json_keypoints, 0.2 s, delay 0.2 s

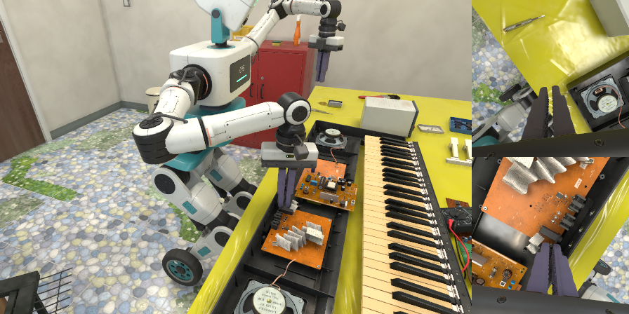R 407 -374 38, 0 0 -100, -95 -32 0, 6. L 400 270 207, 0 0 -100, 91 -42 0, 8. Base. Camera 506 -974 516, -32 81 -50, 93 36 0
{"right": {"points": [407.0, -373.7, 158.5, 419.7, -369.6, 38.5, 395.0, -377.9, 38.4]}, "left": {"points": [400.0, 269.1, 327.0, 412.2, 263.7, 207.0, 387.3, 275.4, 207.1]}, "base": [0.0, 0.0, 0.000]}

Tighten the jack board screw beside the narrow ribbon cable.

{"right": {"points": [408.9, -372.9, 158.5, 422.3, -371.0, 38.5, 396.5, -374.9, 38.5]}, "left": {"points": [400.0, 269.1, 327.0, 412.7, 263.5, 207.0, 386.7, 275.7, 207.1]}}
